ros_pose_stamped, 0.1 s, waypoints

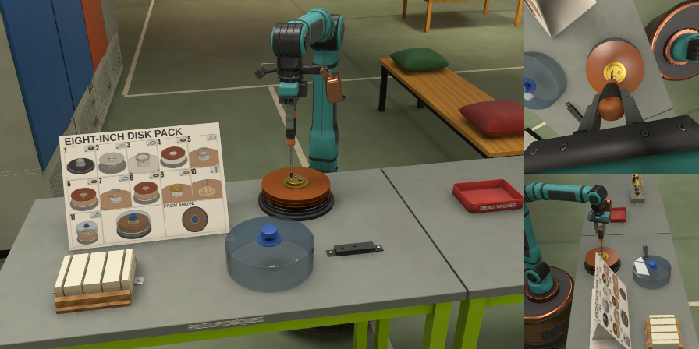R 591 -50 255, 1 1 -100, -100 -2 -1, 31. Base. Camera 1937 138 814, -87 -18 -47, -18 98 -3
pose: {position: {x: 0.5914, y: -0.0503, z: 0.2549}, orientation: {x: -0.714, y: 0.700, z: -0.001, w: 0.004}}
gripper: {position: 0.0310}
base: {forward: 0.0000, left: 0.0000, turn_left: 0.000}

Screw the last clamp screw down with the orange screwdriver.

pose: {position: {x: 0.5918, y: -0.0501, z: 0.2474}, orientation: {x: -0.722, y: 0.692, z: 0.004, w: 0.003}}
gripper: {position: 0.0214}
base: {forward: -0.0001, left: -0.0001, turn_left: 0.000}
